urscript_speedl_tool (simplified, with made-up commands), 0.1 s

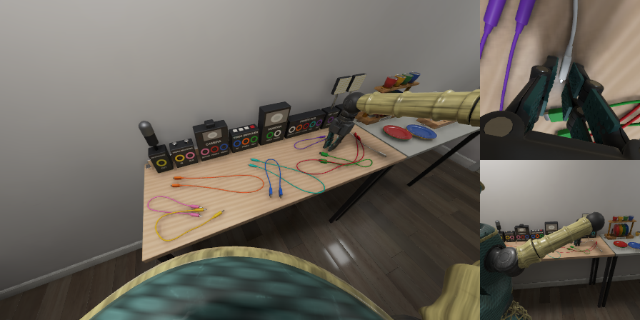R 473 549 639, -7 100 -5, 56 0 -83, 18. Base. Head 5 46. Camera 1411, 0 72 70, 100 0 0

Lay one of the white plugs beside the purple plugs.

speedl(in_tool([0.000, 0.000, 0.000, 0.00, 0.00, 0.00]), a=5)
rq_move(203)
set_base([0.000, 0.000, 0.00])
set_head([0.00, 0.00])
